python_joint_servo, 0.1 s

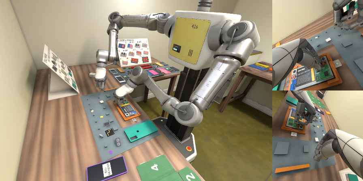R joints 65 71 -102 117 54 -17 18, 546 -239 52, 0 0 -100, 50 87 0, 0, tips 19 44 122, 20 57 123, 7 47 73, -11 45 65. L joints 36 13 -75 107 0 -94 95, 492 -87 22, 1 -14 -99, -100 -10 0, 0, tips 19 -45 121, 20 -56 122, 7 -47 70, -11 -45 62. Torso joints 735. Base. Camera 744 496 528, -45 -71 -54, -86 50 7
right.servo_j([1.130, 1.246, -1.777, 2.044, 0.940, -0.294, 0.322])
right.gripper.move(0.000)
right.move_thumb(0.019, 0.044, 0.122)
right.move_index(0.020, 0.057, 0.123)
right.move_middle(0.007, 0.047, 0.073)
right.move_ring(-0.011, 0.045, 0.065)
left.servo_j([0.624, 0.231, -1.310, 1.876, -0.006, -1.646, 1.652])
left.gripper.move(0.000)
left.move_thumb(0.019, -0.045, 0.121)
left.move_index(0.020, -0.056, 0.122)
left.move_middle(0.007, -0.047, 0.070)
left.move_ring(-0.011, -0.045, 0.062)
torso.move(0.735)
base.move(0.000, 0.000, 0.000)

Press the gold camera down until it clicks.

right.servo_j([1.129, 1.248, -1.775, 2.048, 0.936, -0.297, 0.325])
right.move_thumb(0.019, 0.046, 0.122)
right.move_index(0.020, 0.055, 0.122)
left.servo_j([0.634, 0.239, -1.283, 1.920, 0.012, -1.687, 1.630])
left.move_thumb(0.018, -0.038, 0.122)
left.move_index(0.019, -0.064, 0.123)
left.move_middle(0.006, -0.047, 0.075)
left.move_ring(-0.011, -0.043, 0.071)
